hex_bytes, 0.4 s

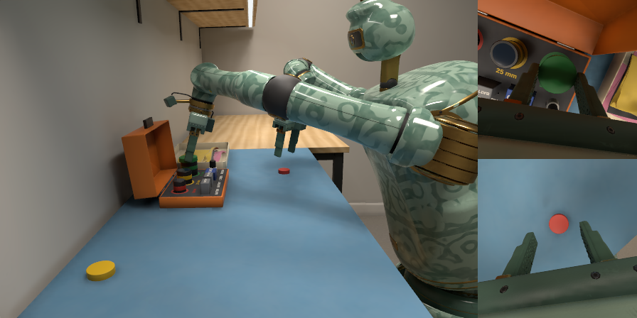R 131 237 1036, -16 98 14, 67 1 75, 60. L -144 224 960, -29 96 -4, -11 1 99, 49. Base. Camera 1087, -1 24 97, 100 3 0

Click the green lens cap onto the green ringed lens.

8008008008008008007497F680282F800800800B18800800800
